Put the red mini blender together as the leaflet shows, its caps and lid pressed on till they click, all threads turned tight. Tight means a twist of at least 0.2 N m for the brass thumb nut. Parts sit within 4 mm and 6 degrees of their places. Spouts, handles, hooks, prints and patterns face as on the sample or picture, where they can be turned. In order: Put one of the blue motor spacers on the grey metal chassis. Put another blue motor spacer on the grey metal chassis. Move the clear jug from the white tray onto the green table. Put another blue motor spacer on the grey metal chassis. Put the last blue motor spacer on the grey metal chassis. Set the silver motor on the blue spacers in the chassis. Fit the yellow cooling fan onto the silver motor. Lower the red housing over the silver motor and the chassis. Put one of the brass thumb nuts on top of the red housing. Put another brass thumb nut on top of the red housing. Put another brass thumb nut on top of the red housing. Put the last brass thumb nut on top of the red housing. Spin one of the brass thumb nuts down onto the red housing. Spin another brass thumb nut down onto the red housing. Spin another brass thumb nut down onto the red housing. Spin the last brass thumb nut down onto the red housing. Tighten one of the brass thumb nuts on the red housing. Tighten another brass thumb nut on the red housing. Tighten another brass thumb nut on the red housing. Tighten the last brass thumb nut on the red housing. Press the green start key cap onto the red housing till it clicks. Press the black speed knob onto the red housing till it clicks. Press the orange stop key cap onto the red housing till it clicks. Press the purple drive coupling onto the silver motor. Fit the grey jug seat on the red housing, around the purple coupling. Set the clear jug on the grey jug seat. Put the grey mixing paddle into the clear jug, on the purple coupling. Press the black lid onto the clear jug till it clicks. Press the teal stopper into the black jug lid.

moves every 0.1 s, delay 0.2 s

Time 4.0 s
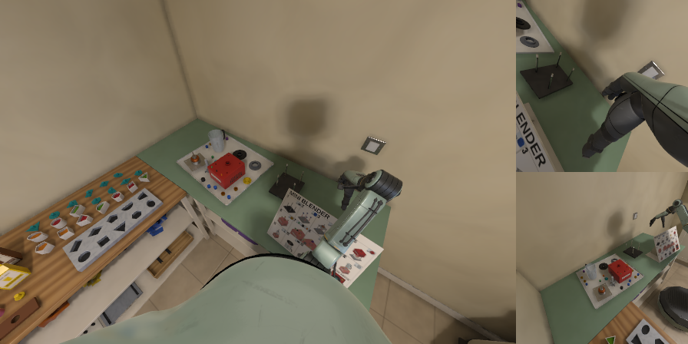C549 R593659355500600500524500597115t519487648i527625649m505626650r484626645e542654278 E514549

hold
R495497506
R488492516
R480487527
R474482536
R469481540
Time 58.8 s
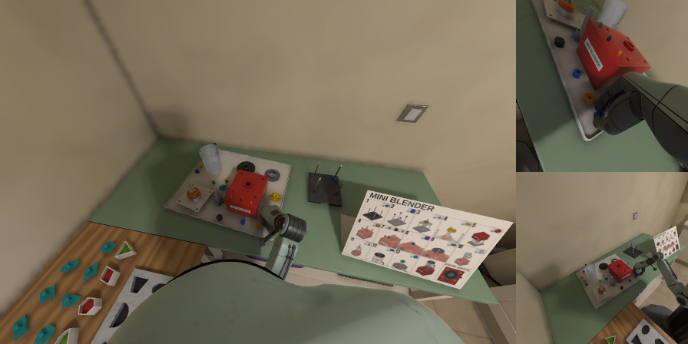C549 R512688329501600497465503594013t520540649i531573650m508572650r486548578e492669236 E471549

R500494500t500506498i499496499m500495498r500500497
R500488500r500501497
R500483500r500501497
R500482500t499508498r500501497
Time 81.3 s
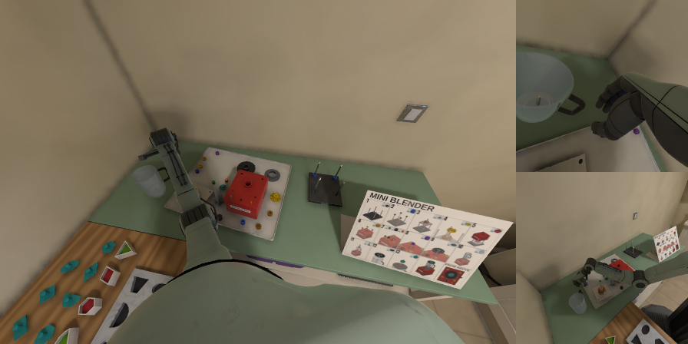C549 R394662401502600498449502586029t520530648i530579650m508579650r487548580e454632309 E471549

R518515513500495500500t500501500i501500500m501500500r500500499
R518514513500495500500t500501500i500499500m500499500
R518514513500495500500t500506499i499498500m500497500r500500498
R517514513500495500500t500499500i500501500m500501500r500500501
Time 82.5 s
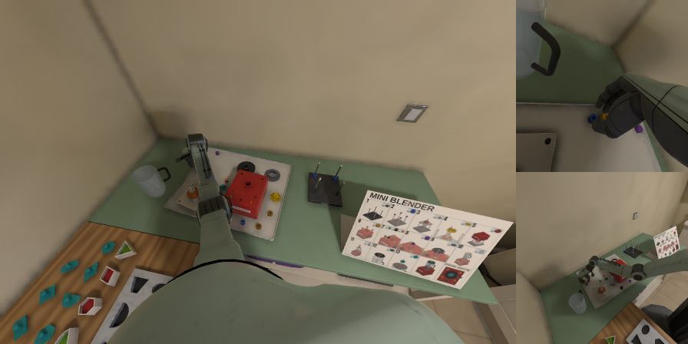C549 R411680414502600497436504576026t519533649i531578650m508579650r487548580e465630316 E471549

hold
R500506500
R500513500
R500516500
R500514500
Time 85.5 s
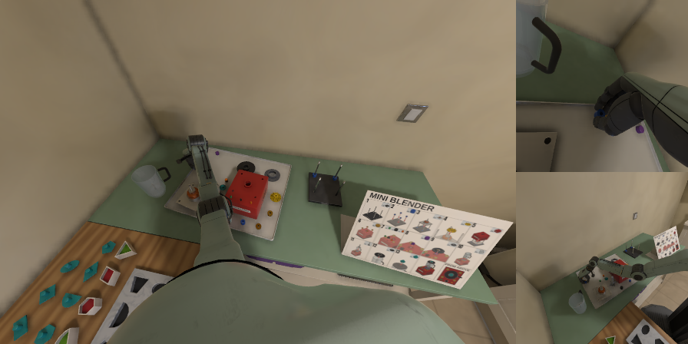C549 R411681414502600498435503576013t520541648i531572650m508573649r487550569e465630316 E471549

R501493500
R501481500
R505469499500502500500
R513460497500504500500
R526462494500507500500
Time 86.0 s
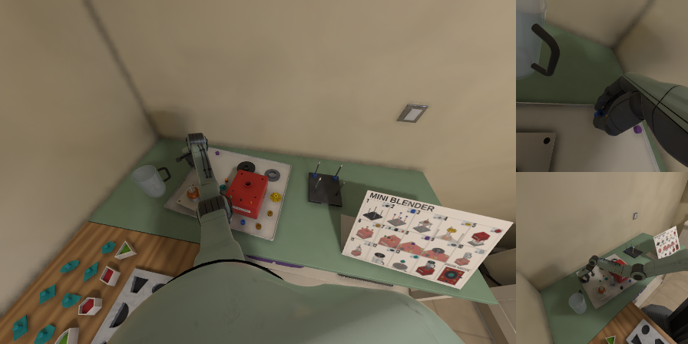C549 R411677414502600498435503576013t520541648i531572650m508573649r487551567e465629316 E471549

R539473491499510500500t499508498i499495498m499495498
R548485489499513500500t499510497i499494498
R552492488499514500500t500510497
R553496488499514499500
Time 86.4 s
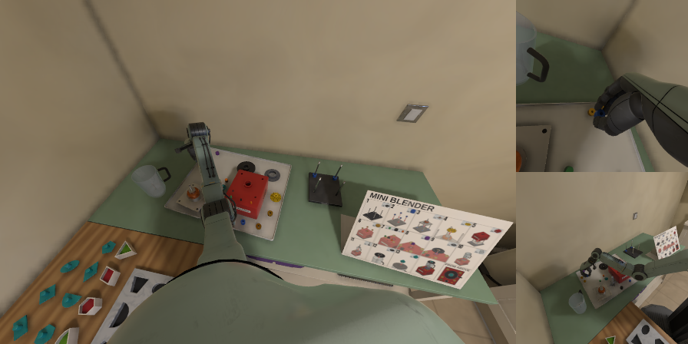C549 R422662412501600498443502582013t520541648i531572650m508573649r487551567e469633315 E471549

R552497488499514499500
R552497488499514499500
R552497488499514499500
R553496488499514499500
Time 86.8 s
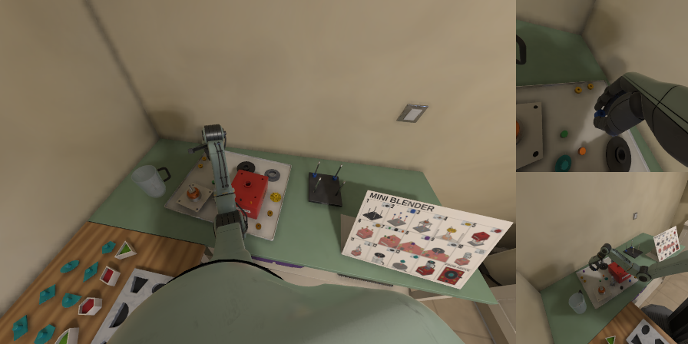C549 R445659407501600498462502592012t519541648i531571650m507573649r487551567e478642309 E471549

R553496489499514500500
R553496489499514500500
R552496488499514499500
R552496488499514499500
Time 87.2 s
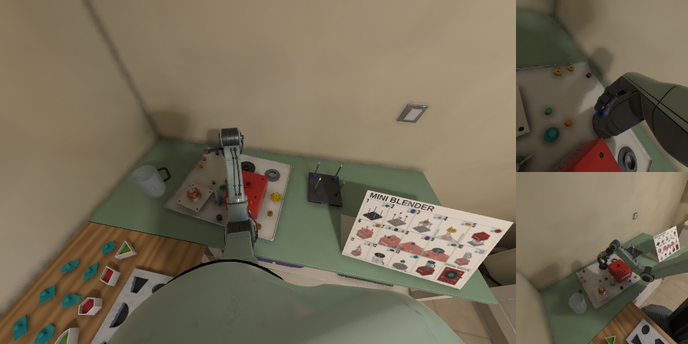C549 R467657402500600498482502598012t519541648i531571650m507573649r487551567e487647304 E471549

R552496488499514499500
R552497488499514500500
R553496489500514500500
R552496488500514499500
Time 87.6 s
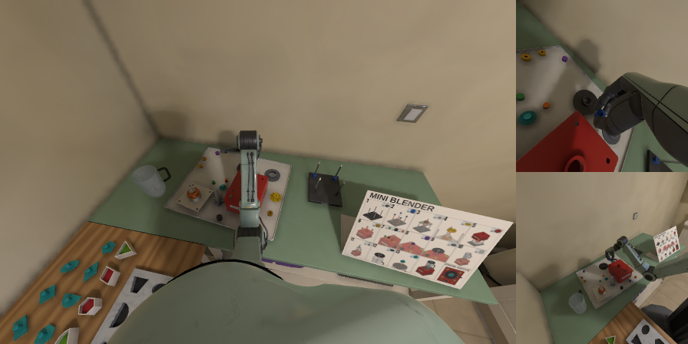C549 R490655396499600497503503600012t519541648i531571650m507573649r487551567e495650300 E471549

R552496488499514499500
R552496488499514499500
R551495489500513499500t500508498i499496499
R551495489500513500500t499506499m500496499
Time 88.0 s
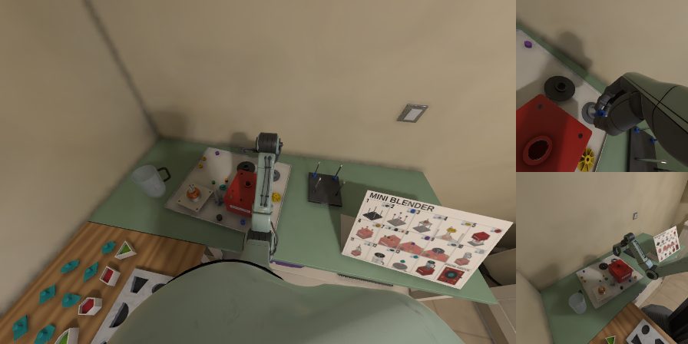C549 R513653391498600497525503597012t519541648i531571650m507573649r487551567e502651298 E471549

R551495488499514500500m500497499
R551496488499514499500
R551496488500514499500t500508498
R551495488500514499500
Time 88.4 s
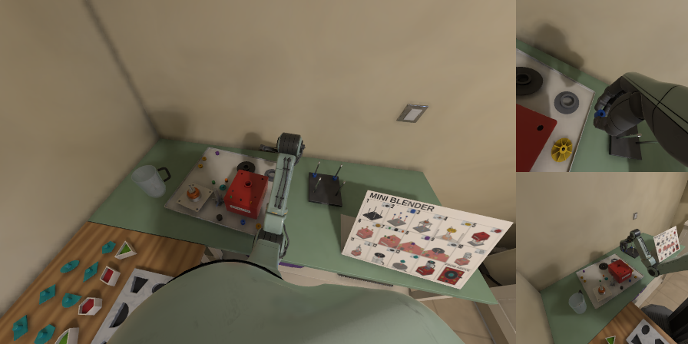C549 R536651386497600497544504590013t519540648i530571650m507573650r487551567e511650298 E471549

R551495489500514499500
R551495489500514499500t500509497m500496498
R551495488500514499500t501510497i499495498m500495498
R551495488500514500500t500508497m500496498
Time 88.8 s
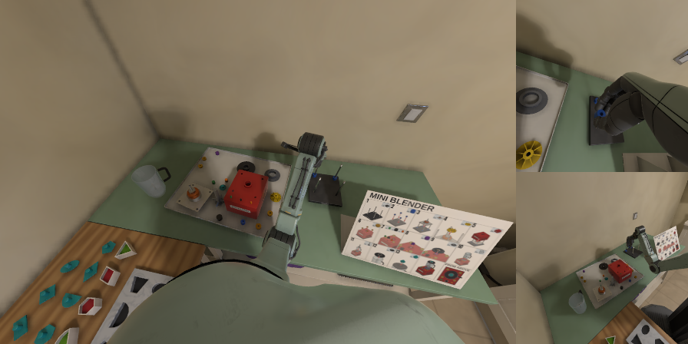C549 R559649381497600498562504578012t519540649i530571650m507573650r487551567e519648298 E471549

R551496488500514500500t500509497m500495498
R551495488500513499500t500510497
R550495489500513499500
R541500491500511499500
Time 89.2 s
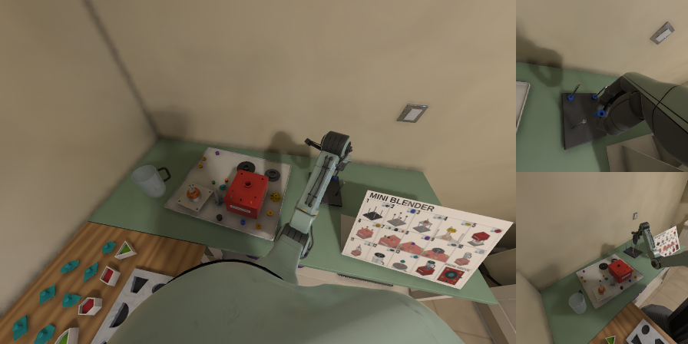C549 R581647376496600498578504563012t519541648i530571650m507573649r487551567e529644298 E471549

R527508494500508499500
R513511496500504499500
hold
Rt500508498m500496499
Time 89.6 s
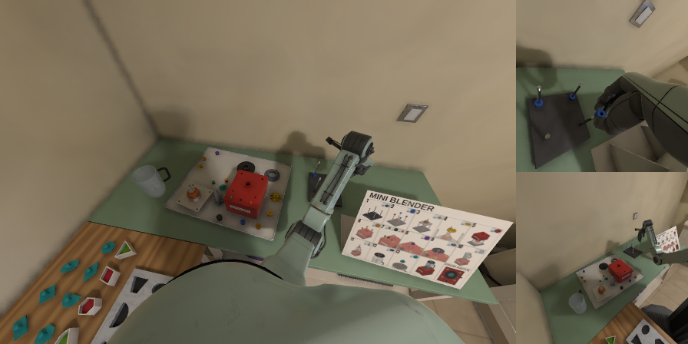C549 R600648372496600499587504549012t519541648i530571650m507573649r487551567e536641298 E471549

Rt500506498i500497499m500497499
hold
R500503501
R500509502
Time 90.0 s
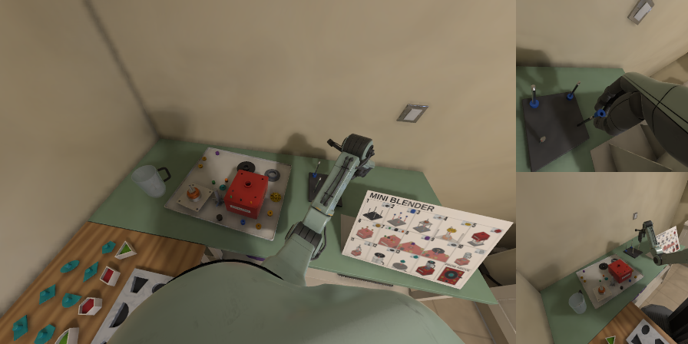C549 R600649371497600499587503549012t519541648i531571650m507573650r487551567e537641298 E471549

R499512502
R499511501
R500509501
R500508500
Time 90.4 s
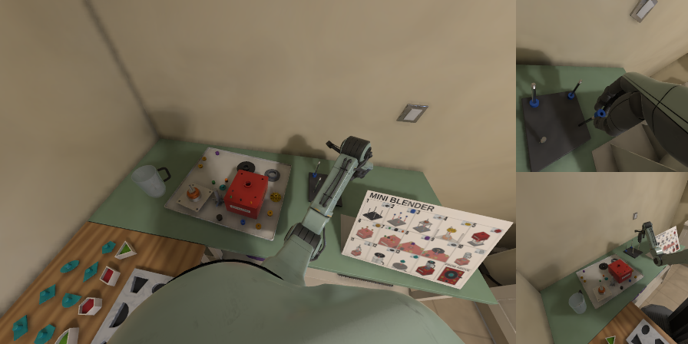C549 R600652372497600499587504549012t519540648i531571650m508573650r487551567e536642297 E471549

R500506500
hold
hold
hold
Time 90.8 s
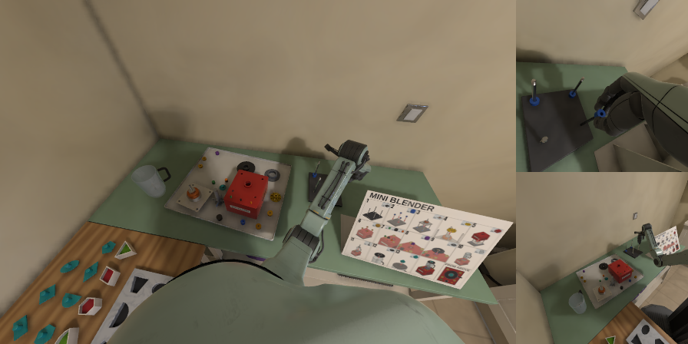C549 R600656372497600499587503549012t519540648i531571650m508573650r487551567e535643296 E471549

R500504500
R500509500
R500513500
R500516501
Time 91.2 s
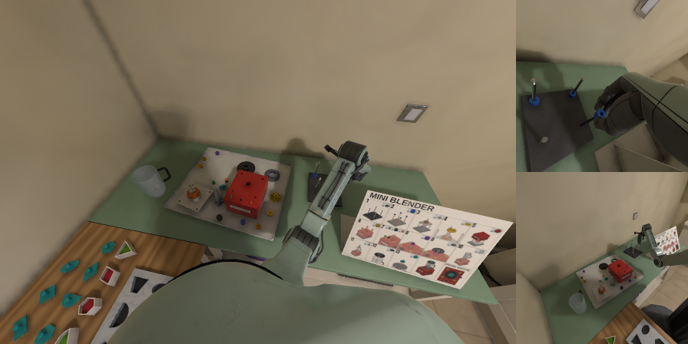C549 R600657372497600499587503549012t519540648i531571650m508573650r487551567e535644296 E471549

R500522501
R500528500
R500532500t501508498i499497499
R500531500501500499500
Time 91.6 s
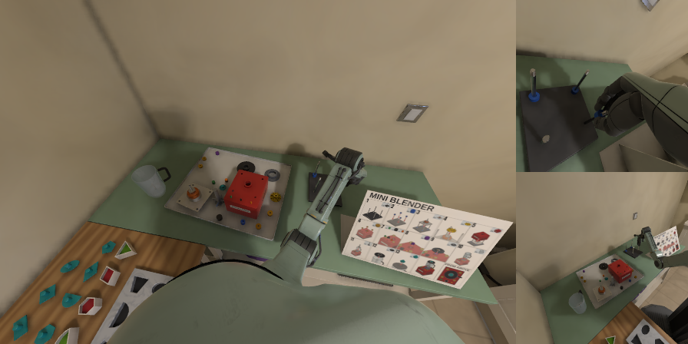C549 R601666373497600499587504549012t519540648i531570649m507573649r487551567e533646294 E471549

R500530500
R500527500
R500521500500500500500
R500513501t500506499
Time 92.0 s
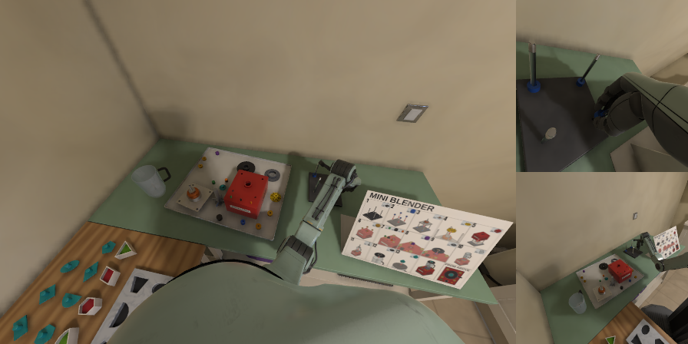C549 R601679373497600499587503549012t519540648i531570649m507573649r487551567e530650289 E471549

hold
R499501500
hold
hold
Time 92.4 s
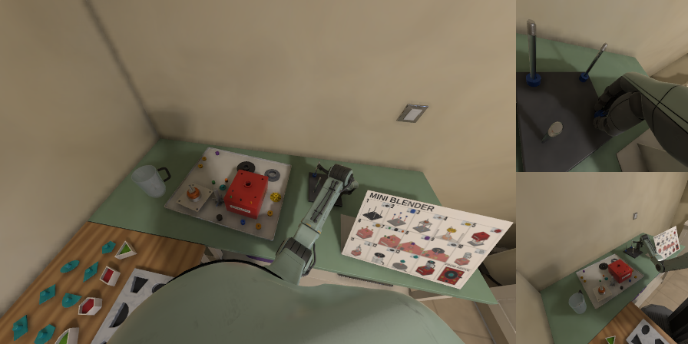C549 R601684373497600499587503549013t519540648i531570649m507572649r487551567e529651288 E471549

R500500500t501505498i500498499
Rt500502500i500499500m500499500
Rt500499500i500501500m500501500
hold
Rt500499500i500501500m500501500
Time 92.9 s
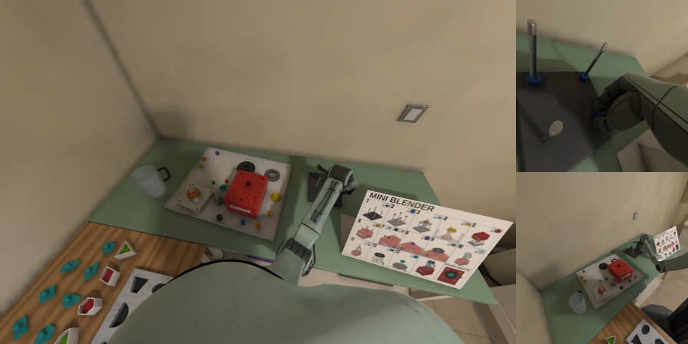C549 R600684372497600499587503549013t519540648i531571649m507573649r487551567e529651288 E471549

Rt500499500i500501500m500501500
Rt500497500i500504500m500503500
Rt500496500i500504500m500505500
Ri500504500m500503500r500499502
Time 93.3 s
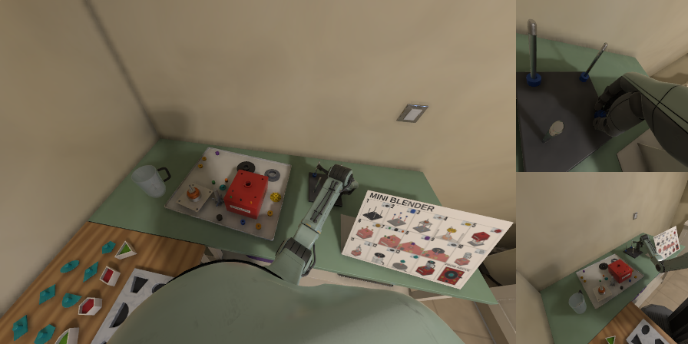C549 R600684372497600499587503549016t519538649i531572649m507574650r487551567e529651288 E471549

Ri500503500r500499506
Rt501499500r500497508
Rm501500500r500498508
Ri500501500r500499506
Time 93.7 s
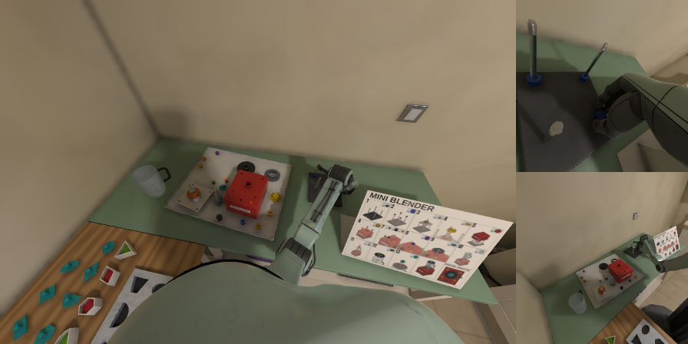C549 R600684372497600499587503549024t519534649i531577649m507578650r487550570e529651288 E471549

hold
Rm500501500r500500502
hold
R500497500e500497500
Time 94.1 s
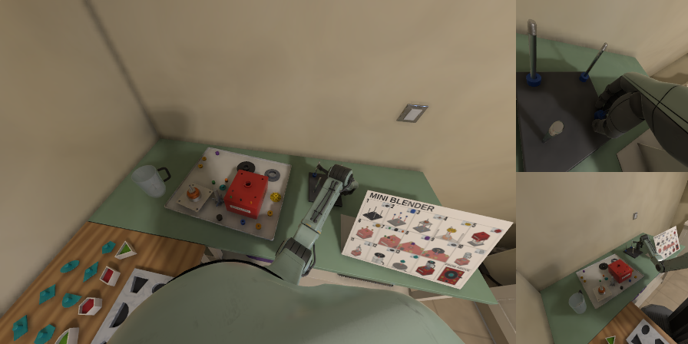C549 R600684372497600499587503549026t519534649i531578649m508579650r487548579e529651288 E471549

R500491500e500491500
R500485500e500485500
R500481500e500481500
R500477500e501479501
R500474500e501479501
